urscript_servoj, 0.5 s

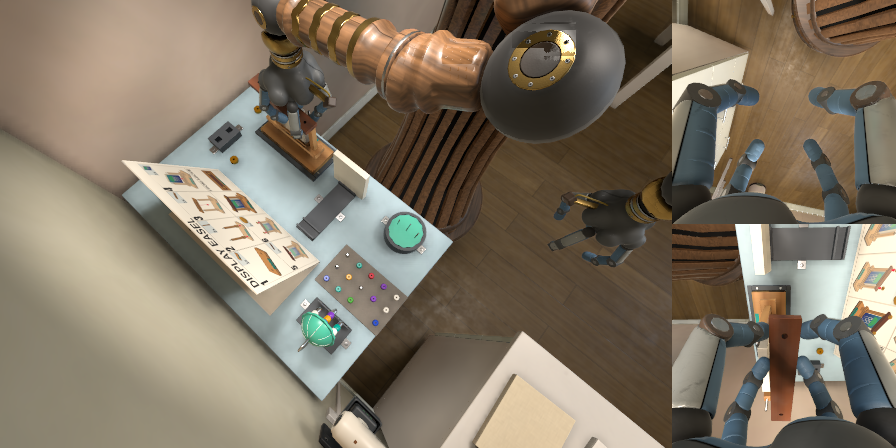R joints -29 79 129 138 -52 -74 -50, 326 -418 1077, 1 0 -100, 38 -92 1, 51, tips 0 -35 178, 37 1 179, 1 35 178, -38 -1 178. L joints 93 61 -136 129 37 -80 99, 346 308 973, 0 0 -100, -71 -71 0, 90, tips 0 55 179, 55 0 179, 0 -55 179, -54 0 179. Torso joints 630. Base. Camera 745 -161 1740, -28 -11 -95, -34 94 -1
servoj([-0.5079, 1.3773, 2.2485, 2.4032, -0.9094, -1.2967, -0.8789]) # right
rq_move(188) # right
set_thumb([0.000, -0.035, 0.178]) # right
set_index([0.037, 0.001, 0.179]) # right
set_middle([0.001, 0.035, 0.178]) # right
set_ring([-0.038, -0.001, 0.178]) # right
servoj([1.6269, 1.0568, -2.3818, 2.2595, 0.6528, -1.3916, 1.7319]) # left
rq_move(138) # left
set_thumb([0.000, 0.055, 0.179]) # left
set_index([0.055, 0.000, 0.179]) # left
set_middle([0.000, -0.055, 0.179]) # left
set_ring([-0.054, 0.000, 0.179]) # left
set_torso([0.630])
set_base([0.000, 0.000, 0.0000])

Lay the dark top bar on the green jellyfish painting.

servoj([-0.5031, 1.3846, 2.2493, 2.4163, -0.9193, -1.2994, -0.8934]) # right
rq_move(207) # right
set_thumb([0.000, -0.028, 0.175]) # right
set_index([0.025, -0.005, 0.174]) # right
set_middle([-0.002, 0.025, 0.174]) # right
set_ring([-0.030, 0.002, 0.175]) # right
set_ring([-0.055, 0.000, 0.179]) # left
